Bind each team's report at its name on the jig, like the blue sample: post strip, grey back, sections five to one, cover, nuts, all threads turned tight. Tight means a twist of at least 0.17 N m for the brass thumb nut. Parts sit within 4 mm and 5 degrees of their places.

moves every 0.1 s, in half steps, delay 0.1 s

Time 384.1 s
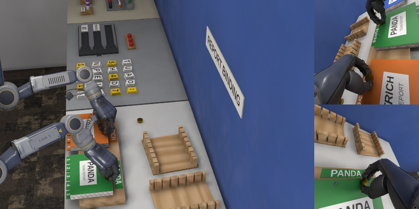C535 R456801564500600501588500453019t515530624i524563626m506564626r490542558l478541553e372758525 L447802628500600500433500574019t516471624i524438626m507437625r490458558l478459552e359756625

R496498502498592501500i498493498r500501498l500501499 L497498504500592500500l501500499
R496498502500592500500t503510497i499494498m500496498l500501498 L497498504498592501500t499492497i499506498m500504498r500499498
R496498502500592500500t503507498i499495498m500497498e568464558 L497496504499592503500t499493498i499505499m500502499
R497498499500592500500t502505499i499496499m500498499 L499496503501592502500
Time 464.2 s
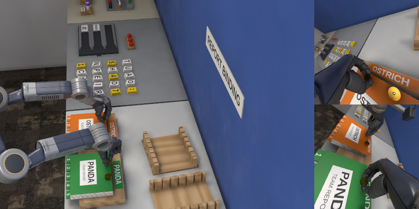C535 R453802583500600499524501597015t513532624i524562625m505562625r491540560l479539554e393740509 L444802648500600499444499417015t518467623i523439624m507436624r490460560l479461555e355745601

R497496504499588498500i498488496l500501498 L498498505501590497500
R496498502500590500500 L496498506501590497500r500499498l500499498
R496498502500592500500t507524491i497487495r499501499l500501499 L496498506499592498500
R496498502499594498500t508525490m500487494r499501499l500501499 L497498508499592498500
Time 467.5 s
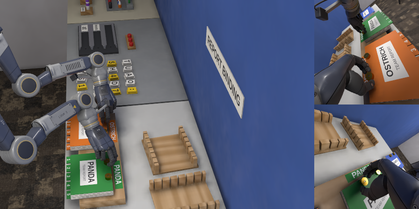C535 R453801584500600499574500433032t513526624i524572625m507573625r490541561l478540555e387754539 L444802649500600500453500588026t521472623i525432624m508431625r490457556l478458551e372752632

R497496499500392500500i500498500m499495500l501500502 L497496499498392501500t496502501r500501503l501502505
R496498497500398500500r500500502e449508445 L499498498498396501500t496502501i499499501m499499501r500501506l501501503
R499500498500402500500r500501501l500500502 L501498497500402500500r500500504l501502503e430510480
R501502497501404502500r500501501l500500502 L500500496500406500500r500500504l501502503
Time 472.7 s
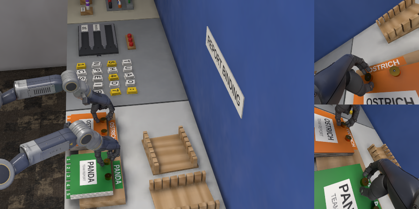C535 R453802584501600500564499577030t515524625i524569625m506569625r490540566l478539558e381749510 L443802648500600500410500457030t515476624i524431625m507431625r490459565l479461559e344756615

Lr500500501
hold
R497498499
R496498500498500501500 L498498501
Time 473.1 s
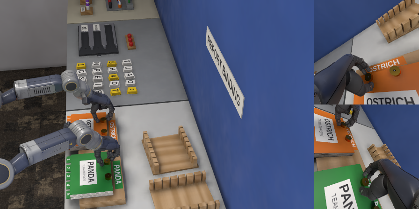C535 R453802584501600500564499577030t515524625i524569625m506569625r490540566l478539559e381749510 L444802648500600500410500457030t515476624i524431625m507431625r490459566l479460559e344756615

hold
hold
hold
R498502501t500506500i500492500m500492500 L498502501t500492500i500507500m500505500
R499504503i500490500m500490500 L497504504500502500500t500490500i500510500
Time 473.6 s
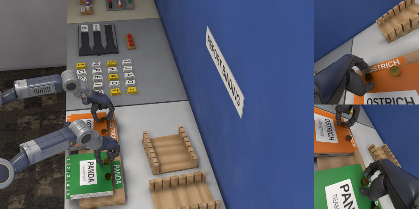C535 R453802584500600500564500577030t515524625i524569625m506569625r490540566l478539559e381749510 L444802648500600500410500457030t515476624i524431625m507431625r490459566l479460559e345756615

R499502503502502499500i500495500m500495500 Lt500493500i500507500m500505500
Rt500505500i500496500m500501499 L496500502500502500500t499501500i500499500m500505500
R497500499500504500500t501509498i499496499m500495498 L496502502500504500500t499498499i499502499m500501499
R497500499500512500500t503525491i498487496m499485494r500501498l501500498 L498502501500510500500t501482494i498511497m499508496r500500498l500500499
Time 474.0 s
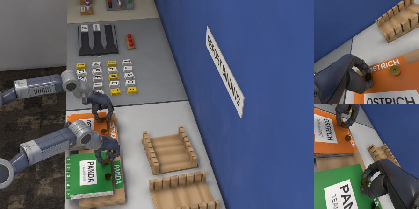C535 R453802584500600500564499577020t515528625i524562626m506564626r490540566l478539559e381749510 L444802648500600500409500458019t516470625i524437626m507436626r490459566l479460559e345756616

R500500500500542500500t505539480i496480491m499477489r500500497 L498500501500536500500t503466486i497519494m499515493r500500497l500500497
R500500500500576500500t505537481l501501497 L496500502499564498500t505456477i496524490m499520490l501500497
R501498497500594500500t505538480i496480491m499477489r500500497 L497498504499578498500t504458477r500500497
R502498495498596501500t506537481i498483493r500500497l501501498e480526563 L499498503500580500500i498525489r500500497l501499498e538502524
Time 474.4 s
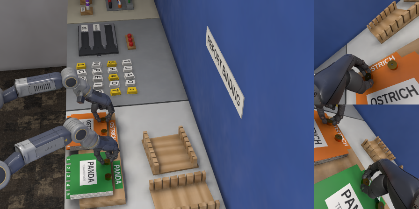C535 R453802584500600501584500554014t514532624i523559625m508564625r490540563l479539557e374755516 L443802648500600500401500483016t519468624i522437626m506438625r490459563l479460557e344759623

R502500490497596499500t509534484i499485494m497477489l500500498 L498500501500580500500t499459478i501526489l500500498
R501500488497592499500t510532485i499487494m499478489r500500497l500500498 L499500498500576500500t494460479r499500497l500500498
R499498489499560498500t511530487i497491496m501481491l500500498 L495498494500550500500t488463481i493524490m498514493l500500498
Rt514527489i497494498r500501497l500501498 L492498493498522501500t483469486i495521492m498508496r500500497l500499498
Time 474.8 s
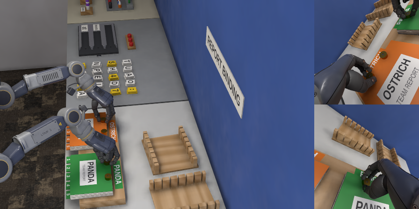C535 R453802585500600501599500487013t507533623i524555624m501568627r490540560l479540555e373758529 L444802649501600500408501539013t531466623i526434627m508442623r490460560l479460555e353759627

Rt515525490i498494498m501478490l500501498 Lt478477490i497518494m499503498l500499498
Rt514524491m500477489l500501498 Lt478481493m500502499r500499497l500499498
Rt510518494i498493497m499483493 Lt487483494i500516495
R498500492499500503500t502506498i498497499m499494498l500500501 L496500493501500502500t501493498i500507498m500502499r500500501l500500501
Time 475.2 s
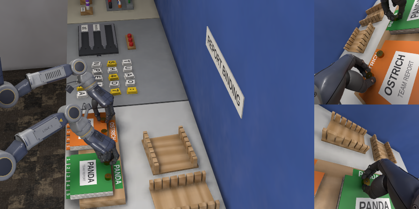C535 R453802585501600501598499478015t511533623i525558625m507568627r490541558l478541552e374758530 L444802649502600500412502547016t523467624i523432627m506441624r490459557l478459552e354759628

R499500494499498503500t498499500i499500500m499501500r500500501 L496500493501496502500t508498499i500501500m500501500
R499500494498490501500t499498500i499502500m499503500e508496489 L496500493499490503500t507500499i499499500m500499500
R499500494498478501500t499497500i500503500m499504500 L496500493499484503500t506501499i499497500m500498500
R500498491498452501500t500496500i500504500m499505500 L496500493501492502500t503503499i499496499m500497499
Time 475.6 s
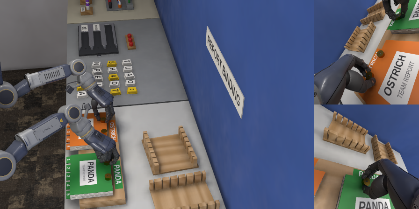C535 R453802585501600500598499481018t509531623i525559625m506569627r490541558l478541553e374758529 L444802649501600500410501543017t527468624i523432627m506440624r490459558l478459553e353759628

R500498491500430500500t503494500i500509500m500502499r500500502l501498503 L496498493500502500500t494508501i501496499m500493500r500500502l500500502
R499496494500420500500t504495501i500510500m501499499r500498503e491490453 L497496495500508500500t492507502i501500499m501492501l500500503
R500496496500416500500t505497501i499509500m501497499r500499506l500499502 L499496498500510500500t488505501i501502499m501492501r499499504l501502505
R499496498500416500500i499503500m501497499l500500502 L500498500500510500500t491501501m500497501r500500504
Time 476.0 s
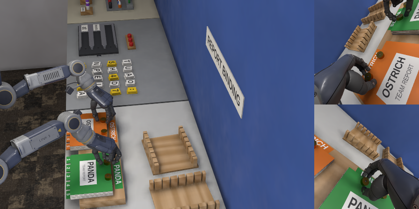C535 R453802584500600500597500526029t511526623i525567625m506572626r491540560l479540555e370758523 L443802648501600500409501542028t525474624i523428626m506433624r490459560l478459555e353759628

R500498500502422499500i499499500l500500502 L498498501500508500500m500500501
R500498500502450499500t501500500 Lt497500500m500502500r500500502l500500502
Rt501500500r500501501l500500502 Li501501500r500500502
Rr500501501 Lt499500500m500501500
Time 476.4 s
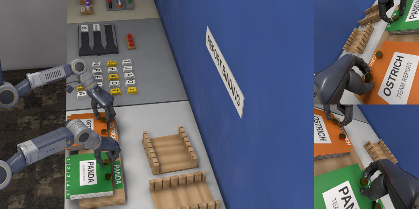C535 R453802583500600500571500570030t514525624i524570625m507569625r490540565l479539557e378751512 L444802648500600500412500547030t516475625i523430625m506430625r490459564l479461559e354758628

Rl500500502 Lt499500500
R498498501 Lr500500501
hold
hold
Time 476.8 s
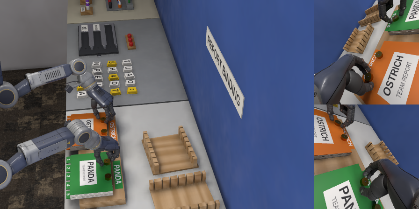C535 R453802584500600500570500571030t515525624i524569625m507569625r490541566l478539559e378751512 L443802648501600500412500547029t515475625i524431625m506431625r490459565l479461560e354758628

hold
R498498501
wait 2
R498500501
Rt500508500i500493500m500495500
R497502499t500510500i500490500
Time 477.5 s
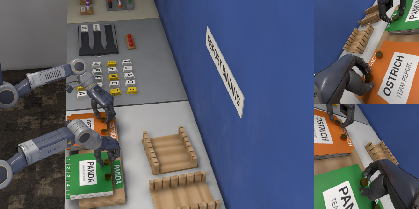C535 R453802584500600500570500571030t515525624i524569625m507569625r490541566l478539560e379751512 L443802648500600500412500547029t515475625i524431625m506431625r490459566l479461560e354758628

R496502500t500504500m500495500e505496496
R496502500500502500500t500498500i500498500m500495500
R498502501500504500500t501501500m500499500
R498502501500504500500t502519494i498491497m499492496r500500499l501500499
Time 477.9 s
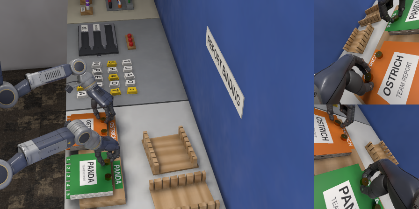C535 R453802584500600500570500571020t514529625i524563626m507564626r490541566l478539560e379750511 L443802648500600500412500547029t515475625i524431625m506431625r490459566l479461560e354758628

R497500499500520500500t504536486i497483494m499486493r500500497l501500497
R497502499500552500500t507546476i496478491m499480490
R497500499500574500500m499480490r500500497
R498500501500580500500i496478491r500500497l500500498
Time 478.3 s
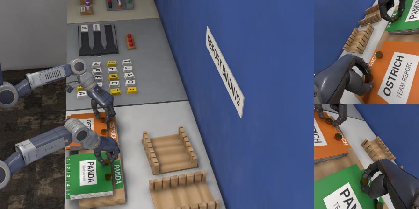C535 R453802584500600500583500556016t512531624i524561625m507563625r491540563l479539557e375754515 L443802648500600500412500547029t515475625i524431625m506431625r490459566l479461560e354758628

R500500500497582499500t510539480i498479491l501500498e496516551
R500500496497582499500t514538481i498481492m499480490r499500497l501501498
R499500494499564498500t518536483i498484493r499500497l500501498
R497498495500532500500t520533485i497488495m500482492l500500498
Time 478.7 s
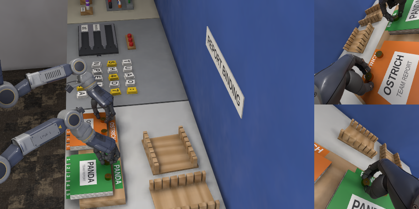C535 R453802585500600500600500500012t504534622i524557624m506564625r490540560l479540555e372758527 L443802649500600500412500547029t515475625i524431625m506431625r490459566l479461560e354758628

Rt522530487i498490496m500483492r500501497l500500498
Rt523529488l500501498
Rt522527489i497490496m498482492
Rt510514496i498494498m499490496l501500500
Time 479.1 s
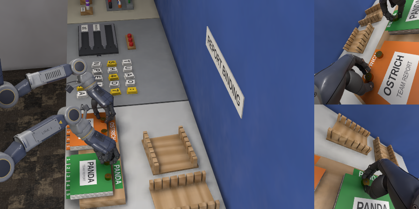C535 R453802584501600500599499487014t506533623i524559625m507566626r490541557l479540552e373758529 L443802648500600500412500547029t515475625i524431625m506431625r490459566l479461560e354758628

R498500496500498500500t494501499i500498499m501500500r500499501l500499501
R498500496500492500500t493499499i500499499m501502500
R498500496498484501500t495498499i500501499m500503500
R498500496498466501500t497497499i499502500m500504500e493498481
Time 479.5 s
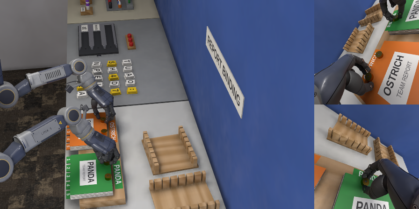C535 R453802584501600500599499489017t507531623i525561625m507566625r490540558l478540553e373758528 L443802648500600500412500547029t515475625i524431625m506431625r490459566l479461560e354758628

R498498496500440500500t502493500i499506500m500506500r500500502l501500502
R498496496500422500500t507492501i499507500m500503500l501498503e496490455
R497496499502418499500t508496501i499507500m499499500r500501505l501499505
R498496501502418499500t507499501i500503501r500500504
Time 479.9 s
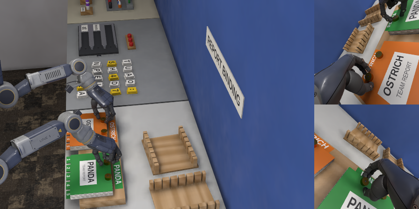C535 R453802584500600499596500528029t507525623i524566625m507571625r490540559l479540554e371758522 L443802648501600500412500547029t515475625i524431625m506431625r490459566l479461560e354758628

R496496502500416500500t504501501i500500501r500499503
R496496502502434499500r500500502l500500502
R498496501503468501500r500500502
Rt501501500
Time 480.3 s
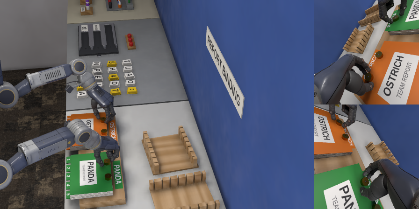C535 R453802584500600499566500575030t514524624i524569626m506569625r490540564l479539558e379750511 L444802648500600500412500547029t515475625i524431625m506431625r490459566l479461560e354758628

Rr500500502
hold
hold
R498502501499502498500t500504500i500495500m500496500
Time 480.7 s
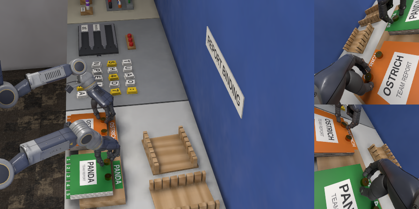C535 R453802584500600500563500578029t515525624i524569626m506569625r490540566l479539559e380749510 L443802648500600500412500547029t515475625i524431625m506431625r490459566l479461560e354758628

R496504502t500505500i500494500m500495500
R496502502500502500500i500494500m500495500
R496502500500502500500t500505500i500494500m500495500e503496496
R497502499500504500500t500505500m500500499
